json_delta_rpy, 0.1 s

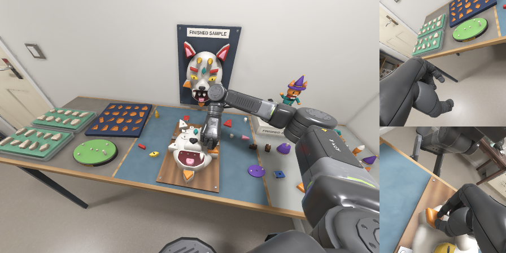R 406 -259 88, 0 0 -100, -83 56 0, 0, tips 15 34 125, 17 52 126, 6 44 74, -10 40 66, -21 39 60. L 273 419 225, 0 0 -100, -100 0 0, 24, tips 15 -20 124, 15 -74 125, 6 -44 74, -10 -40 66, -21 -39 59. Base. Camera 89 -29 550, 69 -27 -68, -35 -94 1

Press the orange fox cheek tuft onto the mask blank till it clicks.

{"right": {"position": {"x": -0.4, "y": 0.3, "z": -3.5}, "thumb": {"thumb_x": 0.0, "thumb_y": 1.5, "thumb_z": 0.0}}, "left": {"position": {"x": -0.5, "y": 0.3, "z": 0.0}}}
